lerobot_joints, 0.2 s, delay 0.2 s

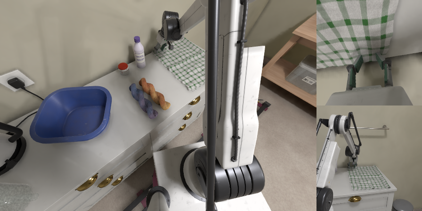R joints 2 42 130 10 70 -29, 829 11 837, 34 15 -93, -42 91 0, 42. Torso joints 225. Camera 47 186 1386, 51 -11 -86, -21 -98 0
{"j1.pos": 2.2, "j2.pos": 41.8, "j3.pos": 130.0, "j4.pos": 10.3, "j5.pos": 70.3, "j6.pos": -28.6, "grip.pos": 33, "t1.pos": 225.4}

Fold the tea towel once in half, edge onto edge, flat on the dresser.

{"j1.pos": 3.2, "j2.pos": 37.7, "j3.pos": 127.6, "j4.pos": 10.6, "j5.pos": 70.5, "j6.pos": -29.5, "grip.pos": 33, "t1.pos": 225.5}
